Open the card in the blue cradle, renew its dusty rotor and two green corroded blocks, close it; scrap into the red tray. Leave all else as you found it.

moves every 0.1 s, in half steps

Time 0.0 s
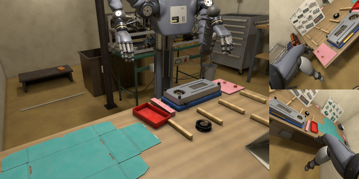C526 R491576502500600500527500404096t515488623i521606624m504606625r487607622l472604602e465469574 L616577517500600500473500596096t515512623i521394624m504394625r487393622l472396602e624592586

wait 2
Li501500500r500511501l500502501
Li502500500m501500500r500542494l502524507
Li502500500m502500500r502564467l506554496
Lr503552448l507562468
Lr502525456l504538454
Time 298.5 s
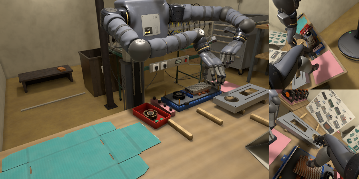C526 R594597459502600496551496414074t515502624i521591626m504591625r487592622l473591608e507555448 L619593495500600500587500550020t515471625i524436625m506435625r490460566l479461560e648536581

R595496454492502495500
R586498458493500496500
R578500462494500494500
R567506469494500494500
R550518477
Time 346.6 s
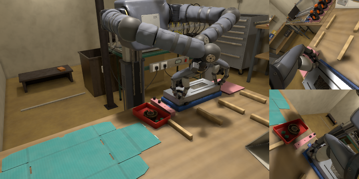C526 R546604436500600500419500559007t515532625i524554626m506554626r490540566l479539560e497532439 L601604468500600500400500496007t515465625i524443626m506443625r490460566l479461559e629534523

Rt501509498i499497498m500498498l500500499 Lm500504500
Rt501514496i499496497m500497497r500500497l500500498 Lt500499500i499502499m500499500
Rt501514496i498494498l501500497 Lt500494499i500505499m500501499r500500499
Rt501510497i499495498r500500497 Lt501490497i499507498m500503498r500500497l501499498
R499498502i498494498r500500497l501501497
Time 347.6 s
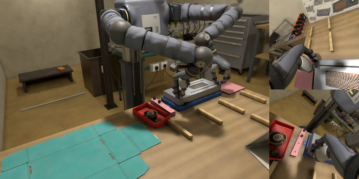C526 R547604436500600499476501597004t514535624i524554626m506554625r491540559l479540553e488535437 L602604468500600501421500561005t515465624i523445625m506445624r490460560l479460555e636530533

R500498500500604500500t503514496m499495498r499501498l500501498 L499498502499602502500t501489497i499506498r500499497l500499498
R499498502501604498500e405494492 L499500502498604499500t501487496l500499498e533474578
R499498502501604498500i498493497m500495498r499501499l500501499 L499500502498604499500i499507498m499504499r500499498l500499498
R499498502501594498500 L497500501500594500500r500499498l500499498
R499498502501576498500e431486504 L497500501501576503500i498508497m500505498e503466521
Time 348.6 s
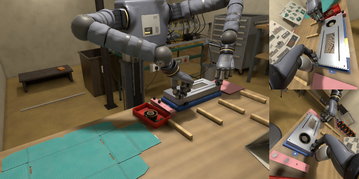C526 R547604435500600500591500542003t514536624i524554626m506554625r490543556l478542551e454528436 L602604468501600500545500589003t516464624i524445625m506446624r490458556l478458551e641511549

R499498502500536500500 L500498500499536502500t501488496e519562519
R499500502500536500500 L500498500500536500500t500488496i499507498
R499500502500536500500 L500498500500538500500i499506498
R499500502499540502500 L498498499500542500500t499492497i499506498m501501499
R499500502499542502500e517444504 L497498501499544502500t499491497
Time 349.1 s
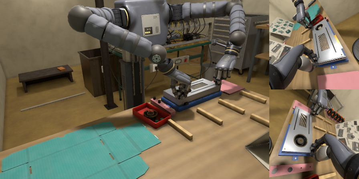C526 R547604435499600500600501507003t514536624i524554626m506554625r490543556l478542551e452521437 L602604468500600500574500568004t516464624i524445625m506446625r490457556l478458551e645525552

R498500503500542500500e514456504 L497498501499544502500t500489497i498506498m500502499
R498500503500542500500e499494502 L497498501500544500500t500488496i498507498m500503499
R498500503500548500500 L497498501501550498500t500490497i498506498m500503499
R498500503500556500500 L497500501501556498500t500489496i498507497
R499500502499562502500 L497500501500560500500t500488496
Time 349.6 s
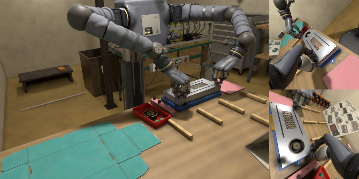C526 R547604435500600501595500468003t514536624i524554626m506555625r490543556l478542551e451519438 L602604468500600500595500533003t515464624i524445626m506446625r490457556l478458551e643533546

R499500502499570502500 L497500501500570500500e473512445
R499500502499586502500 L497500501498586499500
R499500502500598500500t504512496i498491497 L497498501499598497500
R499500502500604500500e581524488 L497498501501604498500e444502417
R499500502499604502500 L497500501501604498500
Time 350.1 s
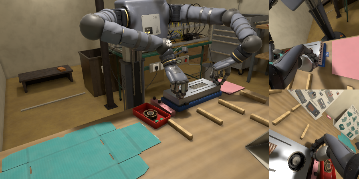C526 R547604435501600501542501409003t515536624i525554626m506555625r490543556l478542551e462528435 L602604468499600499589500454003t515464624i524445625m506446625r490457556l478458551e632536528

R499500502498604503500e596522497 L497500501501604498500e441494432
R499500502498604503500 L498498503501604498500
R499500502499604502500e586530507 L499498502502604497500e452486456
R499498502501590503500e572516510 L499498502500588496500
R498498503501550503500 L499498502499550497500
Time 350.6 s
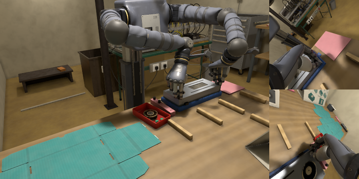C526 R547604435501600500449500414003t515535624i525554626m506554625r490543556l478542551e484534436 L602604468499600500513500401003t516464624i524445625m506446625r490457556l478458551e620533514

hold
hold
Rt503511496i498493497m500496498 Lt499489496m500502499
R497496501500496500500t501505499i499497499m500498499 L499496502499496497500t500496499i499503499m500501500
R499494502500484500500t500499500i500501500m500501500 L499492502501484498500t500501500i500499500m500499500
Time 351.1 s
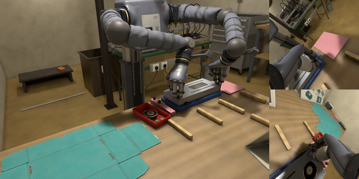C526 R547604436500600500449500414004t515535624i525555626m506554625r490543556l478542551e485534436 L602604467499600500513500401005t516464624i524444626m506445625r490457556l478458551e620533514

R499490502500468500500t500498500i500502500m500502500 L499490502501466498500t500502500i500498500m500498500
R497492501500436500500t500497500i500503500m500503500e457472494 L499492502499436497500t500503500i500497500m500497500e522502518
R499496502500408500500t500496500i500503500m500504500e432466492 L501498503499410497500t500503500i500497500m500496500e537504535
R499498502500398500500t500494500i499509499m500508500r500499504l500498503 L503500502500396500500t500506500i500493500m500493500r500500503l501502502
R500500500501396498500t500497500i499507499e405478501 L502500501500394500500m500494500r500501504l501503503e556504564
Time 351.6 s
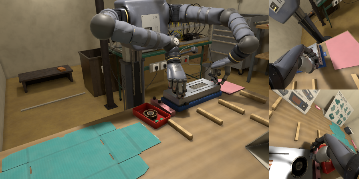C526 R546603436500600500519500402017t515529625i524562626m506561625r490542558l478541552e472528435 L601603468500600500576500435017t516470624i524438626m506439625r490458557l479459552e627535521

R500500500501394498500r500498507l501498506 L502500501500394500500t500502500i500496500m500495500r500502507l500502505
R499498502501394498500l501500504e410478511 L502500501500394500500r500501504
R499498502501398498500r500501503l501500502 L502500501498398499500r500500504l500500503
R500500500501404498500r500500502l500500502e455462512 L502500501498402499500r500500502e547484582
R500500500501422498500r500500502 L502500501497420501500r500500502l501500502
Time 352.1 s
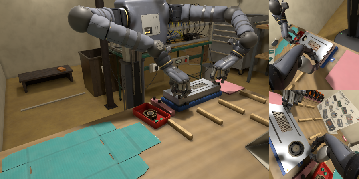C526 R546603436499600500587501451020t515529625i524565625m506564625r490541564l479540557e452521437 L601603468501600501599499515021t516471624i524436626m506436625r490459563l478461557e641533541

R502498497501444498500r500499502e508456505 L500500500499444502500r500500502
R501500498501456498500i500499500l500500501 L500500500499456502500r500500502l501500502
R499500497501458498500 L500500500498458499500
R499500497500458500500r500500501l501500501e498502499 L499500502498458499500r500501501l500500501e506476525
R501498498498456499500e482548495 L499500502500456500500
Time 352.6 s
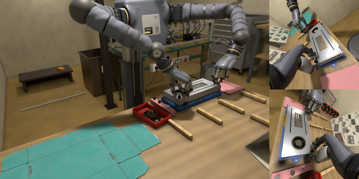C526 R547602436499600500600501499020t515529625i524564625m506564625r490541566l479540559e454513438 L602602468500600500579500561021t516471624i524436626m506436625r490459566l479461559e644529551

R500500500500452500500 L500500500500452500500
R498500499500448500500l500499501 L498500499500448500500e499450509
R499500502500446500500 L500500500500448500500e490428494
R501498503501450498500 L502500501500452500500e485432486
R502498501501454498500 L499498502500456500500e489458491
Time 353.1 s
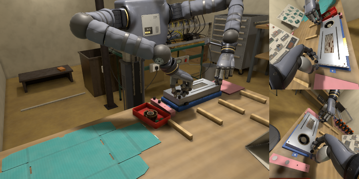C526 R546602436500600501590500543020t515529625i524564625m506564625r490541566l479539560e453527437 L602603468500600500544500590021t516471624i524436626m506436625r490460566l479461560e643515551

R500500500500456500500 L499500502502458501500
R500500500500458500500 L500500500500456500500
R500500500500458500500 L501500498500456500500
R500500500498444499500 L501500498500444500500
R500502500498426499500e563514495 L500500500500424500500
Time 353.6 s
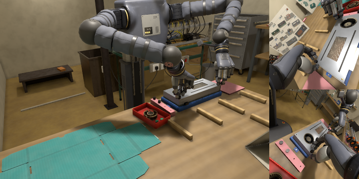C526 R546602436500600500560500580020t515529625i524564625m506564625r490541566l479539560e460533435 L602603468500600501499499600021t516471624i524436626m506436625r490460566l479461560e644518552

R500502500500412500500 L501498498498410499500
R500500500499402502500e594506501 L499498497498402499500e480524442
R501500498499396502500 L499500497500396500500
R501500498500394500500e595496511 L498500499500394500500e461518416
R500500500500394500500 L500500500500394500500
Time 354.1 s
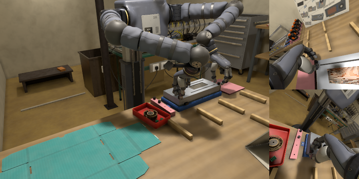C526 R547603436500600501471500596020t515529625i524564625m506564625r490541566l479539560e484534436 L602602468500600499418500558021t516471624i524436626m506436625r490460566l479461560e638526537

R500498500497394501500 L499500502501394498500e449520420
R500502500497406501500 L496504502503404499500
R498506499497432501500e534488510 L497506501503430499500
R498508499499458502500 L499508502502458501500
R498504499499482502500 L499506502
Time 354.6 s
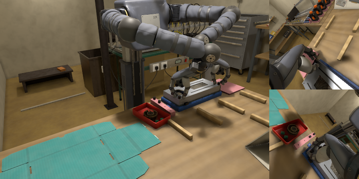C526 R546603436500600500420500560020t515529625i524564625m506564625r490541566l479539560e497532439 L602603468500600500400500498021t516471624i524436626m506436625r490460566l479461560e629532523

L500502500500496500500
R500500500 L500500500
hold
Rt500506500i500496500m500495500 Lt499495500i500506500m500504500
hold
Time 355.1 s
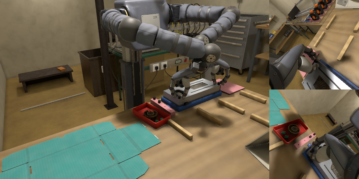C526 R546604436500600500419500559018t515530625i524563625m506563625r490541566l479539560e497533439 L602604468500600500400500496019t515470624i524436626m506436625r490460566l479461560e628532522

Ri500496500m500495500 Lt500495500i500507499m500504500
Rt500501500i500496500m500495500 Lt500495500i499507499m500505500
Ri500496500m500495500 Lt500496500
Ri500495500m500495500 Lt500500499i499500500m500505500
Ri500495500m500495500 Lt500501500i500499500m500505500
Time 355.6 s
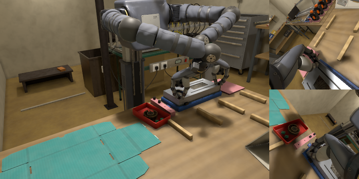C526 R547604436500600500419500559007t515533625i524556625m506555626r490541566l479539560e497533439 L602604468500600500400500496008t515466624i524443626m506443625r490460566l479461560e628532522

Ri500495500m500497500 Lt500498500i500501500m500500499
Rt500503499i499499500m500499499 Lt501493499i500504499m500501499r500500499
Rt500509498i499498499m500497498r500500499l500501499 Lt501489497i499506498m500503498r500500497l501500497
Rt501513496i498496498m500495497r500500497l501500497
Rt501511497i499496498 Lt501490497i499506498m500505498r500500497
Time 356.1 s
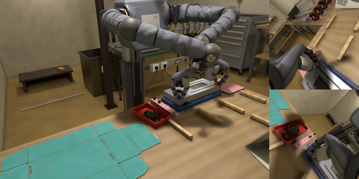C526 R547604436500600500419500559005t515534624i524554625m507554625r490541565l479539558e497533439 L602604468500600500400500496005t515464624i524444625m506444625r490460563l479461557e628532522

R499500502500516500500r500500497l501501497 L500500500500516500500r500500497l501500497
R499500502500554500500r500500497l501500497 L500500500500556500500r500500497
R500500500500588500500r500500497e455510488 L500498500500588500500r500500497e537470547
R500500500500602500500r500500497l500500498 L500500500500600500500t501490497r500500497l500500498
R500500500500604500500t501512496i499495498r500500497l500500498e424504485 L500500500500604500500t501488496l500500498e544476573
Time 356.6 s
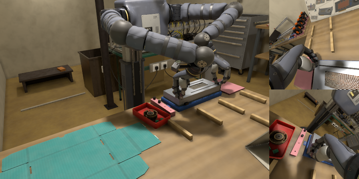C526 R547604436499600499472500596005t515534625i524554625m507554625r490540560l479539554e489535437 L602604468500600500419500558004t515464624i524445625m507445625r490460559l479461554e635528532

R500500500500602500500t501513496m499494497l500500498 L500498500500604500500t501490497r500499497l500499498
R499498502501602498500r500501497l500501498 L500500500500602500500t501488496i498506498e536476577
R497498501501604498500e399492495 L498500499499602502500t501487496m499505498l500499499
R497498501501598498500 L497500501499596502500r499499499l500499499
R499498502500580500500t502513496r499501499l500501499 L497500501499580502500
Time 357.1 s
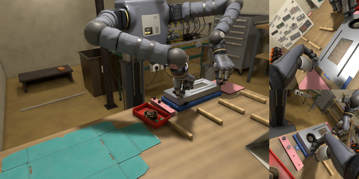C526 R547604435499600500560500580004t514535624i524554625m506554625r490541557l479540552e465534435 L602604468500600500497500600003t515463624i524445625m506445625r490459557l479460551e644521550

R499500502500564500500 L497500501500566500500i498507498r499499499l500499499e495458504
R499500502500558500500e454480506 L497500501500560500500r500498499
R499498502499550497500m500493497r500501499l500501500 L497500501499552502500e478444474
R499498502499540497500 L498500499499540502500e490480489
R499498502500536500500e481478504 L498498499498534499500e500504500
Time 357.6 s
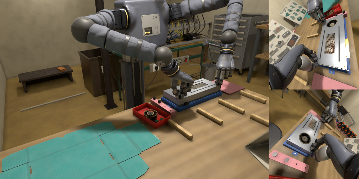C526 R547604435500600501588500547004t515535624i524554625m507554626r490542556l478542551e454530436 L602604468500600500540500592004t515464625i523445626m506445625r490457556l478459551e641510548

R499500502499534502500 L498500499500536500500e520560520
R499500502499534502500 L498500499500536500500
R499500502500536500500 L500498500500536500500e518574523
R499500502500538500500e502454504 L498500499500540500500e511570509
R499500502499540502500 L498500499500542500500e505564503
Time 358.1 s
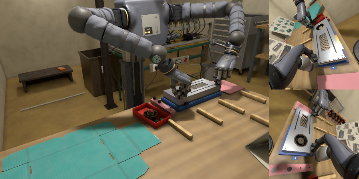C526 R547604435500600501599500511004t515535624i524554625m507554626r490542556l478542551e452522437 L602604468500600500571500570004t515464625i523446626m506446625r490457556l478459551e645526552

R498500503499542502500e514450504 L499498502499544502500
R498500503500544500500e501478503 L499498502500544500500t501485495m500503499
R498502503500546500500e488518500 L498500499500548500500
R497502505499554502500e478558498 L497498501500556500500
R498502503499564502500e478580498 L497500501500564500500
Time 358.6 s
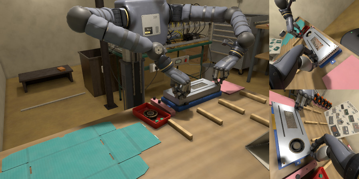C526 R547604435499600501594501465004t514535624i524554625m507555626r490542556l478542551e451521438 L602604468500600500595500530004t515464625i523445626m506445625r490457556l478459551e643534547

R499502502500574500500 L497500501501574498500
R497500501500588500500 L497500501501588498500
R499500502499598502500 L497500501500598500500
R499500502499602502500t503512496m499491495 L497500501500602500500e445502418
R499500502499604502500e591538491 L497500501501604498500e440486419
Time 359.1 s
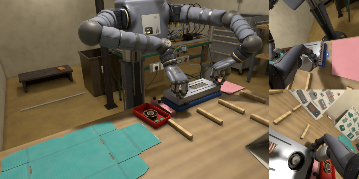C526 R547604435501600501535501406004t515535624i524554625m507554625r490542556l478542551e459533436 L602604468499600499585501448004t515464625i523445626m506445625r490457556l478459551e633538529

R499500502499604502500e599530497 L497500501501606498500
R499500502498604503500 L497500501501604498500
R499500502498604503500e598502506 L497498501499604497500t500486495i499507497e453484451
R501500503499592502500t501512496m499493497e587476508 L497498501499592497500
R499498502499552502500 L499500502502554497500
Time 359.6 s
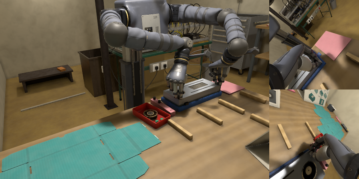C526 R547604435502600500449500414004t516535624i524554625m506554625r490542556l478542551e483536436 L602604467499600500514500401003t515464625i524445626m506445625r490457556l478459551e620534514

R499498502501516503500 L499498502
Rm500494497
Rt501508498i499496499m500495498
Rt500505498i499497499m500497498 Lt499491497i499504498m500502499
Rt500501500i500499500m500499500 Lt500498500i500501500m500501500
R499496502500494500500t500499500i500501500m500501500 L499496502498494499500t500501500i500499500m500499500
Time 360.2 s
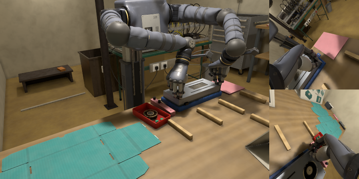C526 R547604435500600500448500415005t516534625i524555625m506554625r490542556l478542551e485536436 L602604467499600501511501401005t515465625i525444626m506445625r490457556l478459551e619534513

R499494502500482500500t500498500i500503500m500502500 L499492502498480499500t500502500i500498500m500497500
R499492502500462500500t500497499i500504499m500503499e479480496 L499492502500460500500t500503500i500497500m500496500
R500494500500430500500t500495500i500506500m499507500r500500501l500500501e455468493 L501494503501430498500t500505500i500494500m500494500r500500501l500500501
R500498500500406500500t500496500i500507500m500509500r500500503l501498503 L502498501501406498500t500506500i499493500m500493500r500502504l500501503e540508542
R499500502501396498500r500499503l501497504 L502500501500396500500t500503500r500501503
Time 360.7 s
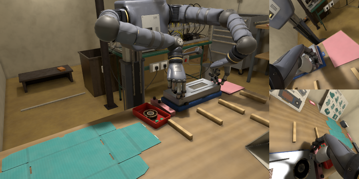C526 R547603436500600500504500400018t516529624i524563625m506563625r490542558l478541553e475530435 L601603468500600500565500424018t515471625i524437626m506437625r490458558l478459553e625536519

R500498500501394498500i499502500m501503500r500498507l500499504e404480503 L500500500499394502500r500502506l501502506e556504564
R497498501501394498500t499500500l500500503 L502500501500394500500r500501505l500500504
R499498502501396498500r500500504l500500503e414476512 L502498501498396499500r500500504l500500502
R500500500499402497500r500500502 L501500503497402501500r500500502l500500502
R501500498501408498500r500500502e465458511 L501500503499408502500m501500500r500500502l501501503e542486576
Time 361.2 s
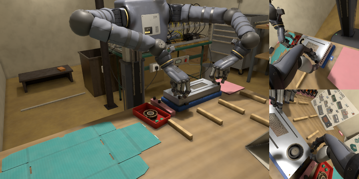C526 R546603436499600500584501446020t515529624i524564625m507564625r490541565l478540558e453524437 L601602468500600500600500509020t515471625i524435626m506436625r490459564l478460558e639536539

R500500500501426498500l501500502 L502500501499426502500
R502496497501446498500e504458505 L500500500497446501500r500500502
R499500497501456498500 L500500500500454500500
R499498497500458500500 L500500500500456500500
R499500497500456500500e501510498 L500500500500456500500
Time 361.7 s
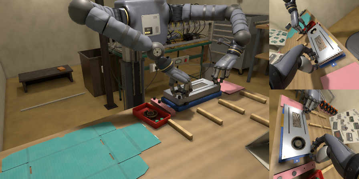C526 R546603436499600501599501488020t515529624i524564625m507564625r490540566l479540559e453514438 L602603468500600500585500553020t515471625i524435626m507436625r490459566l479461560e644532550

R501500498500452500500e495520497 L499500502500454500500e505462518
R499502502500450500500e492552495 L500500500500452500500
R502498501499448497500 L500500500498450499500
R497500501501448498500 L500500500500450500500e494442498
R500498500501450498500 L497498501500452500500e493452496
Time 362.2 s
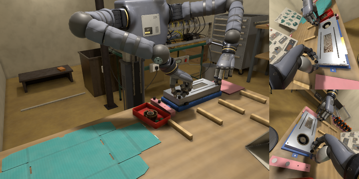C526 R546602436500600501592500538020t515529624i524564625m507564625r490541566l479540559e452526437 L602602468500600500550500587020t515471625i524435626m507436625r490459566l479461560e644520553

R502500501500452500500 L499500502502452501500e499486502
R502500501500452500500 L499500502502452501500e507524511
R502500501500452500500 L503500499500452500500
R500500500498446499500 L503500499498444499500
R498500499498432499500e555512495 L499500497500430500500
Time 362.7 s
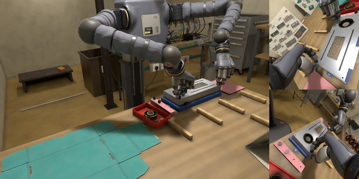C526 R547602436500600500569500573020t515529624i524564625m507564625r490541566l479540559e460532435 L602603468500600500510500600020t515471625i524435626m507436625r490459566l479461560e645523554

R498500499500420500500 L499500497500418500500
R501500498500408500500e588508499 L501500498498408499500e481524448
R502502501499400502500 L501500498498398499500
R502500501497396501500e596498509 L498498499500394500500e465520416
R500500500500394500500 L500500500502394501500
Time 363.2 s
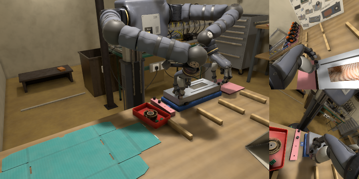C526 R547603436500600500489500599020t515529624i524564625m507564625r490541566l479540559e482534436 L602602468500600499430500571020t515471625i524435626m507436625r490459566l479461560e640530540

R498500499499394502500e580492515 L499500502503394499500e450522418
R498502499497396501500 L497502501503396499500
R499504497497420501500 L497506501501420498500e456512442
R500508500499448502500e528492508 L497510501503448499500e470496462
R500506500499474502500 L499506502503474499500e484492480
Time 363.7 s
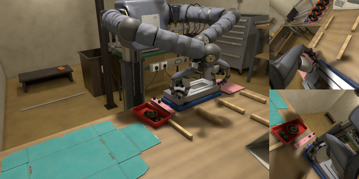C526 R547604436500600500421500562020t515529624i524564625m507564625r490540566l479540559e497533439 L602604468500600500400500500020t515471625i524435626m507436625r490459566l479461560e629535523

L499502502500492500500
hold
L500500500500500500500
Rt500503500i500497500m500497500 Lt500495500i500504500m500503500
Rt500505500i500495500m500495500 Lt500493500i500506500m500505500
Rm500495500 Li500506500m500505500
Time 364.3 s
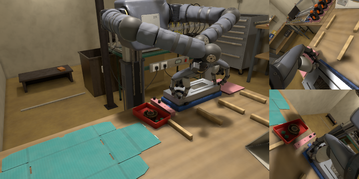C526 R547604436500600500419500559015t515531624i524562625m507562625r490540566l479540559e498532440 L601604468500600500400500496014t515468625i524438626m507438625r490459566l479461560e629534523

Rt500504500i500495500m500495500 Lt500493500i500506500m500505500
Rt500504500i500495500m500495500 Lt500494500i500506500m500505500
Rt500499500i500495500m500495500 Lt500499499i500507499m500505500
Ri500495500m500495500 Lt500494498i499503499m500501499
Rt500502500i500499500m500499500 Lt500489496i499504498m499503498r500500499l500500499
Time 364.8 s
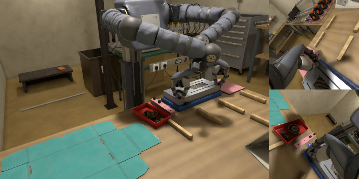C526 R547604436500600500419500559008t515533625i524555626m507555626r490540566l479540559e498532440 L602604468500600500400500496006t515465625i524445626m507443626r490459566l479461560e629534523

Rt501508498i499497498m499498498r500500499l500500499 Lt501483495i498505498m499504497r500500497l500500497
R500500500t501513496i499496497m499496497r500500497l500500497 Lt501482494i498507497m499506497l501500497
R500500500500504500500t501515495i498494497m499494496 L502500501500504500500r500500497
R499500502500538500500t501513496m500494497r500500497 L502500501500538500500t502484495r500500497l501499497
R499498502500578500500r500500497l501501498 L502500501500578500500
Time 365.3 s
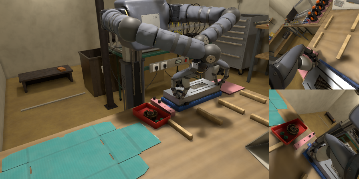C526 R547604435500600499426500568004t514535624i523555625m506555624r490540563l479540557e496533439 L601604468500600500400500508004t515462625i524444625m506443625r490459562l479461556e630533524

R499498502500598500500m500495498l501501498e443510485 L502500501500600500500r500500497e546468562
R499500502500604500500r500500497l501501498 L502500501500604500500t501484495r500500497l500500498
R502498501500604500500r500500497l500500498e417502485 L502500501500604500500e547474579
R500498500501604498500 L503500499500606500500r500499497l500500498
R500498500501604498500r500501497l500500498e403494493 L503500499498606499500e533474578
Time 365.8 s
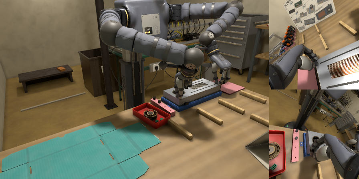C526 R547604435499600499512501599004t514535624i523554625m506555625r490540559l479541553e477535435 L601604468500600501448499585003t515462625i524444625m506443625r491459558l479460553e642526543

R499498502501602498500 L500500500497602501500
R499498502501588498500 L500500500499588502500r499499499l500499499
R500498500501570498500r500501499l500501499e440484505 L500500500499572502500e499458513
R500498500500560500500 L498500499499562502500
R501498503500554500500 L498500499500556500500r500499499l500499499e480440475
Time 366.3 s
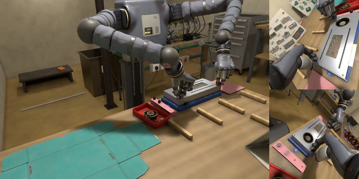C526 R547604435499600500577501564004t514535624i523554625m506555625r490542557l478541552e458531436 L602604468500600501522499598003t515462625i524444625m506443625r490458557l479459552e643516551

R499498502501546498500r499501499 L499500497498546499500
R499498502501538498500 L499500497498538499500e501506498
R499500502500536500500 L499498497500536500500
R502500501499536502500 L498500499499536502500e519566522
R500500500499536502500 L498500499499536502500
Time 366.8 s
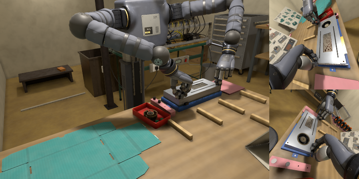C526 R547604436500600500595500530004t514535624i523554625m506555625r490543556l478542551e452526437 L602604468500600500556500583003t515463625i524445625m506444625r490457556l478458551e644519551

R499500502500538500500e498460503 L498498499500540500500
R498500499500542500500 L497500498500544500500
R497500501500544500500 L497498498500546500500
R499500502502544501500e508476503 L496498500500546500500
R499500502502546501500e493514500 L496500500500546500500
